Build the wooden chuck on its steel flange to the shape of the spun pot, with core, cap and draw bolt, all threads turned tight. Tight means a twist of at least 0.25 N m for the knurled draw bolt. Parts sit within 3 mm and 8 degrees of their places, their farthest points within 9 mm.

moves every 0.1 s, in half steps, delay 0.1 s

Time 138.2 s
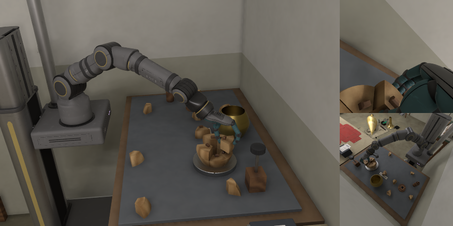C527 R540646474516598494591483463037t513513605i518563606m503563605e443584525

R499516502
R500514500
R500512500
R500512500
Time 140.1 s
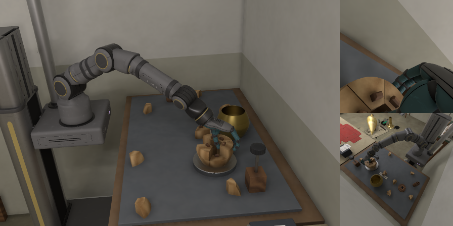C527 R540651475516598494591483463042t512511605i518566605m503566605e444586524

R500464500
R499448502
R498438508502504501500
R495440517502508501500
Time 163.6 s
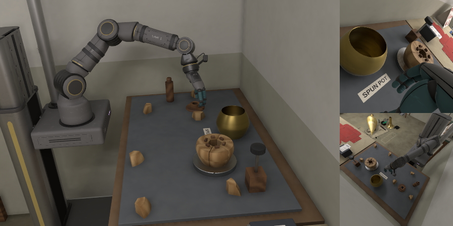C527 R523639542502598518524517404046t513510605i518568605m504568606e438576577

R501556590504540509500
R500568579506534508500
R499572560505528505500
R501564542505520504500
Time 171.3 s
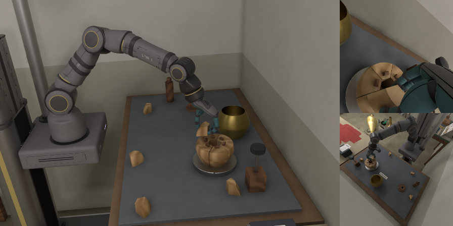C527 R522638482481598509591521463029t514517605i517559606m503559605e438569519

R502518501498500501500
R502518501
R502518501498498501500
R500514500
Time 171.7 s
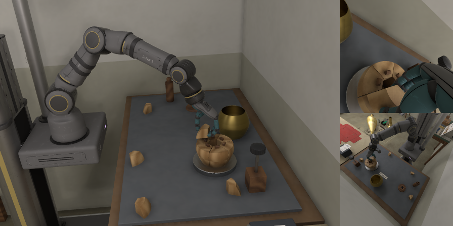C527 R523640482481598508590521463029t514517605i517559606m503559605e439569519

R501514498
R501512498t500515497
R501512498
R500512500
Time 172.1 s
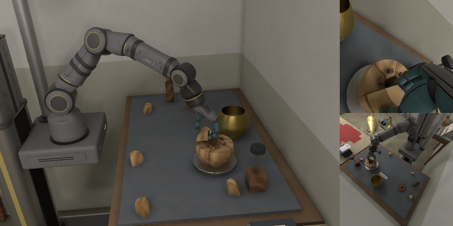C527 R523642482480598507591521464029t514517605i517559606m503559605e439570519

R500512500
R500510500
R500506500
hold
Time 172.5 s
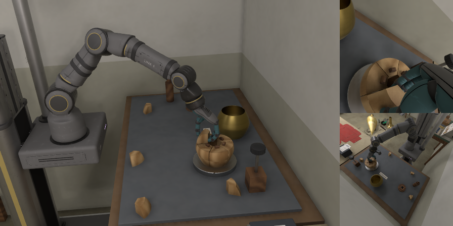C527 R523645482480598507591521464029t513517605i517559606m503559606e440571519

hold
hold
Rt500507499i500495499m500497499
R501498498t501500500i500499500m500499500
Rt500499500i500501500m500501500
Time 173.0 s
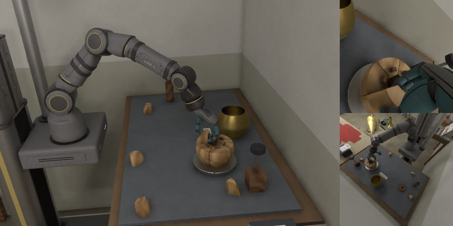C527 R523645482480598507591521464030t513517605i517559606m503559606e440571519

Rt500499500i500502500m500502500
Rt500499500i500503500m500503500
R500498500t500498500i500503500m500503500
R500492500t500493500i500508500m500508500
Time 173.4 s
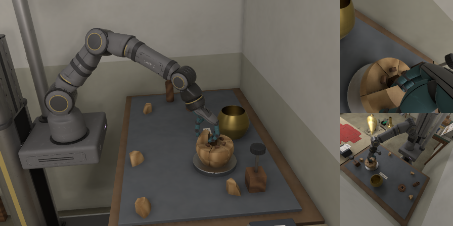C527 R523645482480598507591521464034t513515605i518561606m503561606e440571519

R500484500t500495500
R500466500
R498452499i500501500
R497446503
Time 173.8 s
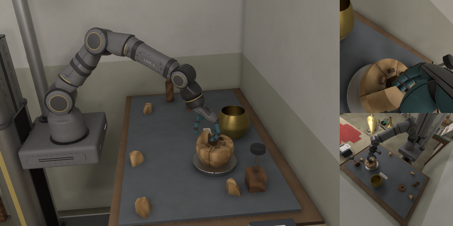C527 R523643482480598507591521464046t513510605i518569606m503568606e439570519

R493452510500498500500
R486468527500496500500
R477482545500492500500
R464492569500488500500t500501500
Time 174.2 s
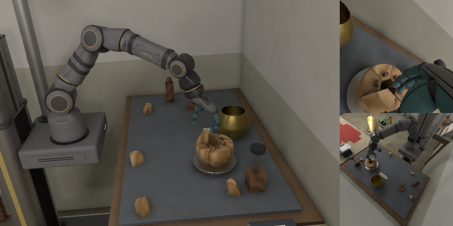C527 R522635483480598507591521464047t513509605i518568606m503569606e436567520

R453496586500484500500
R444498603502482501500
R439500612502480501500
R438500615502480501500
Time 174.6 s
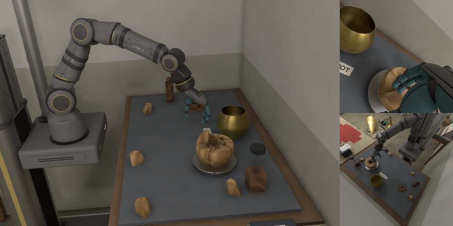C527 R515634497480598505594520472046t513510605i518568606m503569606e427561523

R436500617500478500500
R436500617501478502500
R436500617501478502500
R437498617501480502500
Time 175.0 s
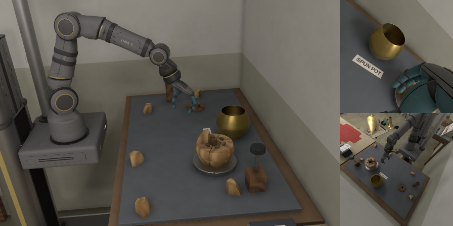C527 R505634515480598504596520482046t513510605i518568606m503569606e414556524

R437498619500480500500
R437498619500478500500
R436500617502478501500
R436500617502478501500
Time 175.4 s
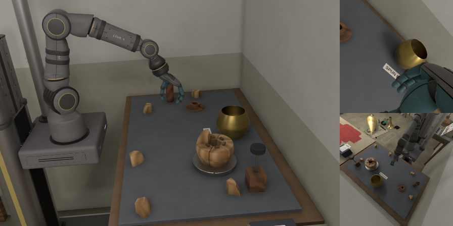C527 R493634537480598501598520496046t513510605i518568606m503569606e405554521

R436502617502480501500
R437510617502480501500
R438522615501480502500
R439540612501478502500
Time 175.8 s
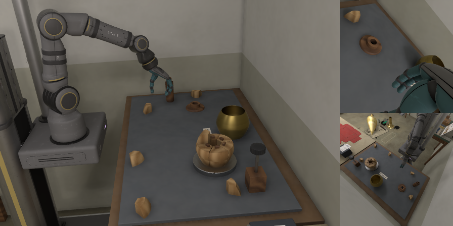C527 R483634555480598499598520506046t513510605i518568606m503569606e401554520

R440556608502480501500
R447570597502482501500
R455580585502486501500
R465578563502488501500
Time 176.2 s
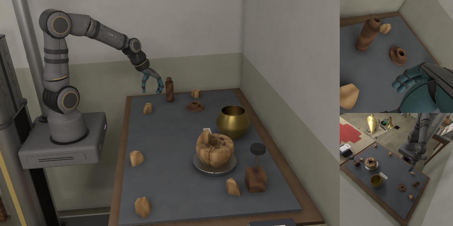C527 R472642576480598497596521519046t513510605i518568606m503569606e403554525

R475568545502492501500
R487548523
R495532511500498500500
R499516502
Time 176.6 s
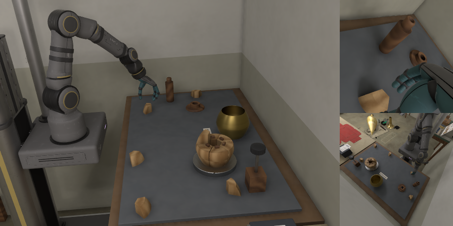C527 R467654585479598496595521525046t513510605i518568606m503569606e408556533

hold
hold
hold
hold
hold
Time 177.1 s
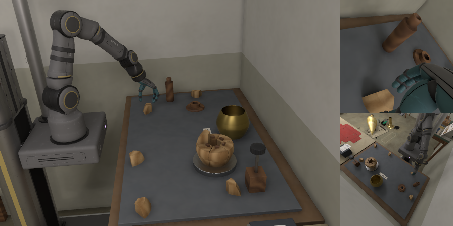C527 R467657586480598495595521525046t513510605i518568606m503569606e408557535

hold
R502500499
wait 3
R502512499
R502528499
R501538496e507510527
R501538496
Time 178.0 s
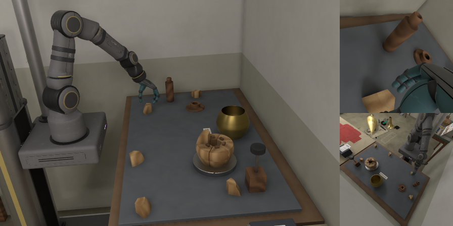C527 R467658586480598495595521525046t513510605i518568606m503569606e409557536

R501532498
R501528498t500503500i500497500m500497500
R501522498t500505500i500495500m500494500
R501514498
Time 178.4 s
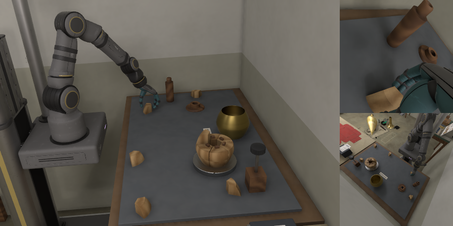C527 R467664586480598495595521525045t513511605i518568606m503568606e410559540

Rt500505500i500494500m500494500
Rt500505500i500493500m500494500
Ri500493500m500494500
R501500498t500500499i500498500m500494500
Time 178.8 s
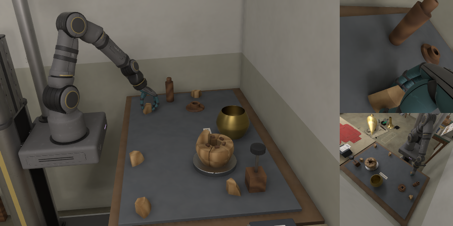C527 R467666586480598495595521525034t513516605i518562606m503562606e411559541

Rt500505499i500496499m500498499
Rt500511498i500494498m500498498
Rt501517497i500491498m500497498
hold
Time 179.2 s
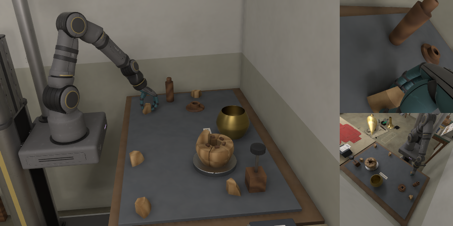C527 R467667586480598495595521525031t513515605i518559606m503558606e411560542

Ri500491498m500495499
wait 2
R500492500
R502482499
R504464493502498501500
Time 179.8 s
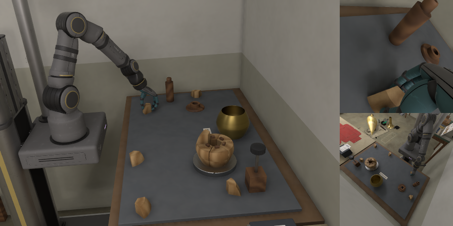C527 R467666586480598495595521525029t513517605i518558606m503559606e411559541

R509446484
R515422469500496500500
R524406453500496500500
R533398435500494500500
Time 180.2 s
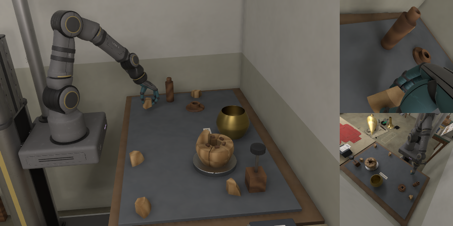C527 R468658584480598496594521526029t513517605i518558606m503559606e409557535

R539402420500492500500
R548412405500490500500
R552424398500490500500
R557440389500490500500
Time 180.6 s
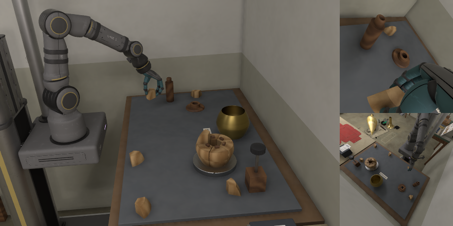C527 R474642571480598495593520530029t513517605i518558606m503559606e403554523

R558456385500488500500
R561474380498488501500
R562488378498488499500
R562496378498488499500
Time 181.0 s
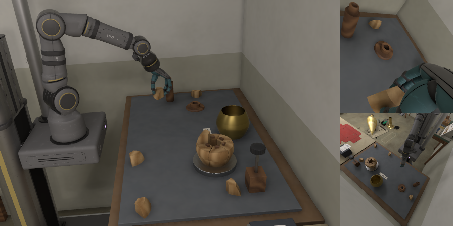C527 R485633550480598494591521537029t513517605i518558606m503559606e401554519

R562500378500488500500
R561500380500488500500
R562500378500488500500
R561500380498488499500
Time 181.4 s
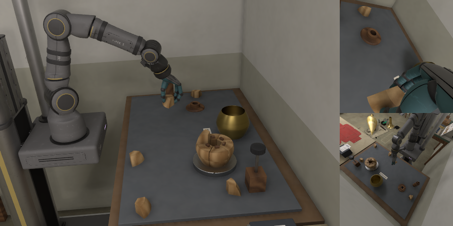C527 R495633529480598493588521543029t513517605i518558606m503559606e408555521

R560500378498488499500
R559502380498488499500
R560502378500488500500e592540491
R561502380500488500500
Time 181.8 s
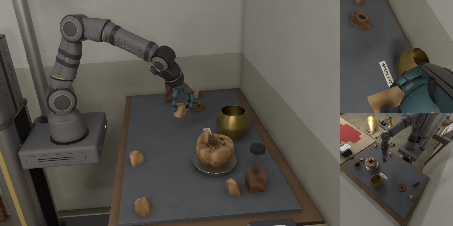C527 R504633511481598491585521548029t513517605i518558606m503559606e421558522

R561500380500488500500
R559500382501488498500
R555500387501490498500
R549502402501490498500t502515496i499490497m501495498
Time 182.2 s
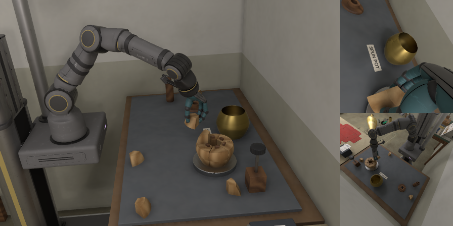C527 R514633491481598490582521554029t513517605i518558606m503559606e436567517

R542500418500492500500
R530500440498494499500
R520500458
R510502478499498498500
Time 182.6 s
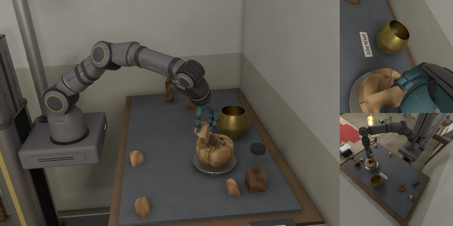C527 R522633475482598489579521558029t513517604i518558605m504558605e446579506

R507504491
hold
hold
hold
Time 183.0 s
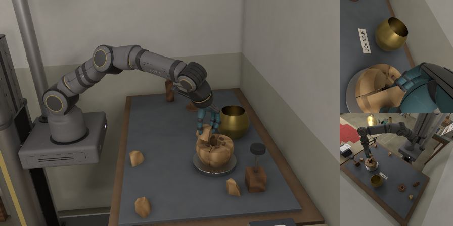C527 R523634473482598489578521559029t513517604i518558605m504558605e448581504

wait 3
R498498501
hold
hold
R500500500
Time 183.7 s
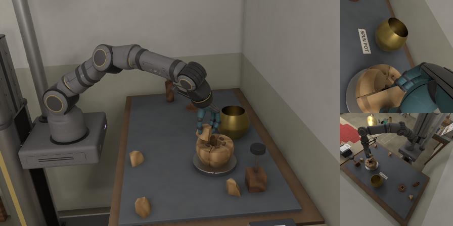C527 R523634473483598489578521559029t513517604i518558605m504558605e447581504

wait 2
R502510501
R501518502
R503528503
R503528505502498501500
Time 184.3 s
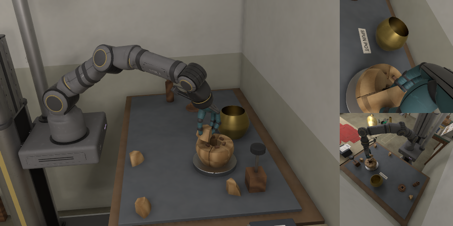C527 R523635473483598489578521559029t513517604i518558605m504558605e448581504

R503528503
R503528503
R502524501
R502518501
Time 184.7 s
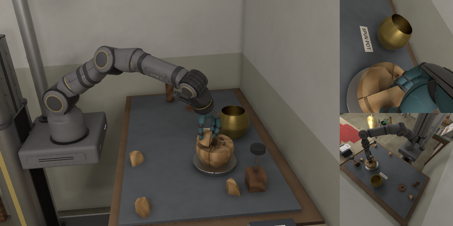C527 R523640474482598490578520559029t513517604i518558605m504558605e448582504

R500512500
R500512500
R500512500
R500512500
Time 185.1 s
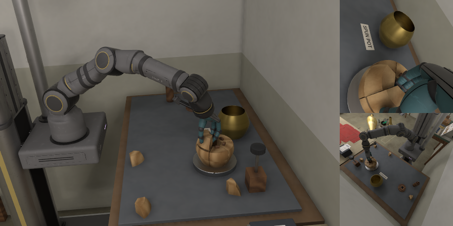C527 R524643474482598490578520559029t513517604i518558605m504558605e449583504

R500510500
R500510500
hold
hold
